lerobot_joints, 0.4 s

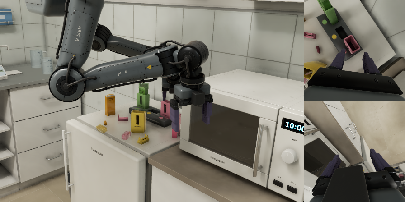R joints -22 -5 24 130 37 -108 40, 252 -389 253, 10 7 -99, -98 16 -9, 94. L joints 32 8 -55 65 -22 -88 -52, 532 118 146, 26 44 -86, 87 -50 0, 53. Torso joints 710. Base. Camera -318 -1089 615, 50 81 -31, 86 -52 2
{"right_j1.pos": -22.2, "right_j2.pos": -4.6, "right_j3.pos": 23.7, "right_j4.pos": 130.4, "right_j5.pos": 37.3, "right_j6.pos": -108.3, "right_j7.pos": 39.7, "right_grip.pos": 100, "left_j1.pos": 32.0, "left_j2.pos": 8.1, "left_j3.pos": -55.0, "left_j4.pos": 65.3, "left_j5.pos": -21.9, "left_j6.pos": -88.5, "left_j7.pos": -51.6, "left_grip.pos": 57, "t1.pos": 709.6, "forward.pos": 0.0, "left.pos": 0.0, "turn_left.pos": 0.0}

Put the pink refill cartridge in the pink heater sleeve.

{"right_j1.pos": -22.2, "right_j2.pos": -4.6, "right_j3.pos": 23.7, "right_j4.pos": 130.4, "right_j5.pos": 37.3, "right_j6.pos": -108.3, "right_j7.pos": 39.7, "right_grip.pos": 100, "left_j1.pos": 35.5, "left_j2.pos": 16.2, "left_j3.pos": -69.0, "left_j4.pos": 76.1, "left_j5.pos": -27.7, "left_j6.pos": -78.7, "left_j7.pos": -57.0, "left_grip.pos": 60, "t1.pos": 709.6, "forward.pos": -0.1, "left.pos": -0.2, "turn_left.pos": 0.0}
